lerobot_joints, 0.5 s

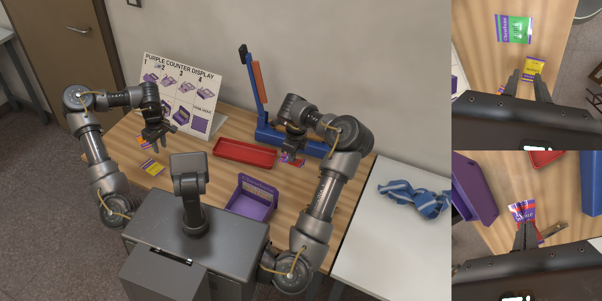R joints 129 11 -123 91 -65 36 87, 555 -136 185, 2 0 -100, 98 -17 2, 2. L joints 132 48 -132 111 -72 22 39, 480 386 126, 0 0 -100, -95 30 0, 30. Torso joints 607. Base. Camera -423 -307 1244, 63 28 -72, 38 -92 -3
{"right_j1.pos": 128.9, "right_j2.pos": 11.3, "right_j3.pos": -123.5, "right_j4.pos": 91.2, "right_j5.pos": -64.6, "right_j6.pos": 36.3, "right_j7.pos": 87.1, "right_grip.pos": 1, "left_j1.pos": 132.1, "left_j2.pos": 47.6, "left_j3.pos": -132.1, "left_j4.pos": 110.6, "left_j5.pos": -72.5, "left_j6.pos": 22.3, "left_j7.pos": 38.9, "left_grip.pos": 27, "t1.pos": 607.5, "forward.pos": 0.0, "left.pos": 0.0, "turn_left.pos": 0.0}

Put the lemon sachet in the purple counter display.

{"right_j1.pos": 133.4, "right_j2.pos": 8.8, "right_j3.pos": -111.8, "right_j4.pos": 112.6, "right_j5.pos": -64.0, "right_j6.pos": 24.8, "right_j7.pos": 112.5, "right_grip.pos": 3, "left_j1.pos": 128.2, "left_j2.pos": 54.5, "left_j3.pos": -135.3, "left_j4.pos": 111.1, "left_j5.pos": -70.7, "left_j6.pos": 15.2, "left_j7.pos": 33.4, "left_grip.pos": 27, "t1.pos": 607.9, "forward.pos": 0.2, "left.pos": 0.0, "turn_left.pos": 0.0}
